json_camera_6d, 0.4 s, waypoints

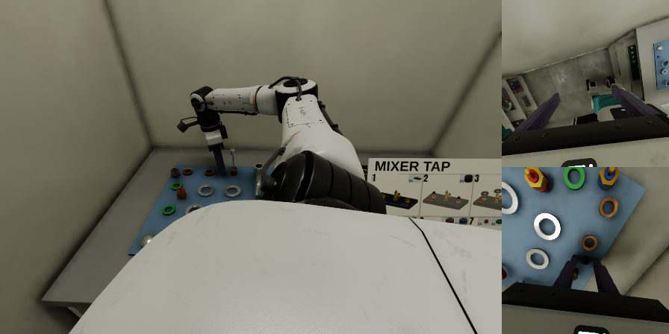R -108 3 801, 12 78 62, -26 -57 78, 41. L -278 151 -184, 0 80 60, 18 -59 79, 128. Base. Head -79 37. Camera 1389, 0 -80 -60
{"right": {"position": [-0.108, 0.003, 0.801], "rotation": [-0.959, 0.250, -0.135, -0.259, -0.574, 0.776], "gripper": 0.041}, "left": {"position": [-0.278, 0.151, -0.184], "rotation": [-0.983, -0.109, 0.146, 0.182, -0.589, 0.788], "gripper": 0.128}, "base": [0.000, 0.000, 0.000], "head": [-1.387, 0.640]}

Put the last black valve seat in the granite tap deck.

{"right": {"position": [-0.108, 0.003, 0.800], "rotation": [-0.959, 0.250, -0.136, -0.260, -0.575, 0.776], "gripper": 0.001}, "left": {"position": [-0.278, 0.151, -0.184], "rotation": [-0.983, -0.109, 0.146, 0.182, -0.589, 0.788], "gripper": 0.128}, "base": [0.000, 0.000, 0.000], "head": [-1.387, 0.640]}
